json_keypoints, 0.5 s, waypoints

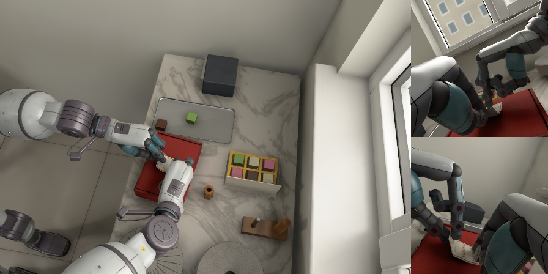R 619 374 879, -15 55 -82, 19 83 52, 0, tips 30 55 100, 26 61 154, 9 55 93. L 557 383 892, 60 1 -80, -77 -25 -58, 0, tips 22 -49 152, 25 -64 155, 9 -56 78. Base. Camera 767 40 1792, -10 45 -89, 95 31 5
{"right": {"points": [636.7, 308.7, 977.7, 617.2, 365.9, 873.5, 620.9, 382.6, 883.9], "thumb": [30.1, 54.7, 99.9], "index": [25.6, 60.7, 154.0], "middle": [8.7, 54.5, 93.1]}, "left": {"points": [485.5, 381.5, 987.7, 549.7, 380.8, 885.8, 565.1, 385.7, 897.5], "thumb": [21.6, -49.0, 152.5], "index": [25.3, -64.2, 154.8], "middle": [8.6, -56.2, 78.3]}, "base": [0.0, 0.0, 0.000]}

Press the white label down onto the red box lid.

{"right": {"points": [636.0, 311.9, 963.2, 616.7, 369.1, 859.1, 620.5, 385.8, 869.5], "thumb": [30.1, 55.0, 100.0], "index": [25.5, 60.2, 153.4], "middle": [8.7, 54.5, 93.0]}, "left": {"points": [485.5, 381.6, 987.9, 549.6, 380.8, 886.0, 565.1, 385.8, 897.7], "thumb": [23.4, -58.4, 149.4], "index": [27.4, -53.4, 150.9], "middle": [8.6, -56.2, 78.2]}}
